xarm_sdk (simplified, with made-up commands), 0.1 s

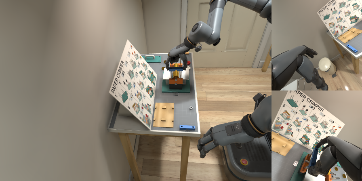R 598 -49 961, 2 7 -100, 98 -17 1, 45, tips 17 5 123, 27 87 125, 6 45 63, -14 43 56. L 478 426 998, 0 0 -100, -100 -1 0, 96, tips 17 13 122, 29 -106 123, 6 -107 125, -18 -107 121. Base. Camera 641 777 1609, 17 -70 -69, -99 -10 -14
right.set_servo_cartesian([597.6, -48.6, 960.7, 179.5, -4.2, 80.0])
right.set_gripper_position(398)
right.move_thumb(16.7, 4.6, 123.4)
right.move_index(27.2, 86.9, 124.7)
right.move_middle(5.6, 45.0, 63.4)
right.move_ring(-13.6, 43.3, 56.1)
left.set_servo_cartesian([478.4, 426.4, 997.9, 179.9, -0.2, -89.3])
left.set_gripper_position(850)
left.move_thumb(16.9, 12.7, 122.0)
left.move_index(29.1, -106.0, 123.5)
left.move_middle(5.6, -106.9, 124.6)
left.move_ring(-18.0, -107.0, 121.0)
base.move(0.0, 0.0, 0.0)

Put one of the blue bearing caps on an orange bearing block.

right.set_servo_cartesian([597.7, -47.4, 953.6, 179.5, -4.1, 79.3])
right.set_gripper_position(261)
right.move_thumb(18.9, 19.7, 123.3)
right.move_index(26.2, 73.0, 123.9)
right.move_middle(5.6, 45.1, 63.5)
right.move_ring(-13.4, 43.4, 56.1)
left.set_servo_cartesian([478.4, 426.5, 997.8, 179.9, -0.3, -89.3])
base.move(0.1, 0.0, 0.0)
